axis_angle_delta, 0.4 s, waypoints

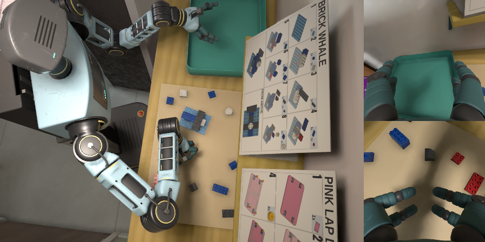R 331 -310 73, 11 -51 -86, -98 -21 -1, 25, tips 19 -21 109, 19 21 109, -19 20 109, -19 -20 109. L 577 154 277, 88 -7 -47, -22 -93 -28, 112, tips 19 66 131, 19 -66 131, -19 -66 131, -19 66 131. Base. Camera 308 -390 1147, 5 22 -97, 96 -27 -1

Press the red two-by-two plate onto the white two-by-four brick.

right position: -7.1 -11.9 -2.5; rotation: -0.03 0.01 -1.00 30.6; thumb: 0.0 0.0 0.0; index: 0.0 0.0 0.0; middle: 0.0 0.0 0.0; ring: 0.0 0.0 0.0
left position: 0.0 0.0 0.0; rotation: 0.32 -0.77 0.55 0.1
base: 0.0 0.0 0.0
